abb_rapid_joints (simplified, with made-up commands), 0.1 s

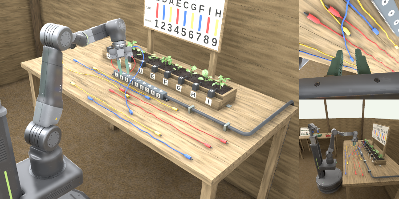R joints -17 26 67 -21 101 -33, 532 -5 127, -13 -41 -90, 76 -63 17, 24. Torso joints 187. Base. Camera -504 -1163 866, 63 59 -50, 70 -71 4
MoveAbsJ [-16.6,26.2,66.7,-21.1,101.0,-33.3], v10, fine, tool0;
g_MoveTo 23.6;
Set_torso [187.0];
Set_base [0.0,0.0,0.0];

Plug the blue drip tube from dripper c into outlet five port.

MoveAbsJ [-14.5,25.8,75.5,-28.0,101.6,-42.8], v400, fine, tool0;
Set_base [0.0,-0.1,0.0];
